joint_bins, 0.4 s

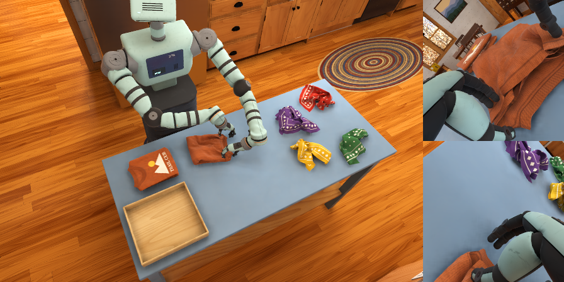R joints 71 0 -67 67 79 -74 25, 415 187 871, -5 -17 -98, 29 94 -17, 41, tips 13 13 104, 18 66 105, 3 66 106. L joints 56 29 -34 48 131 -105 -60, 536 149 866, -5 -18 -98, 27 94 -19, 39, tips 13 -14 104, 18 -65 105, 4 -65 105. Torso joints 284. Base. Camera 1167 -294 2098, -50 27 -82, 43 90 3

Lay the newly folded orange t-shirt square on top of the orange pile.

128 125 127 122 128 128 125 129 128 128 128 128 128 128 128 128 128 129 125 130 119 131 124 121 126 128 128 128 128 128 128 128 128 128 128 128 128 128
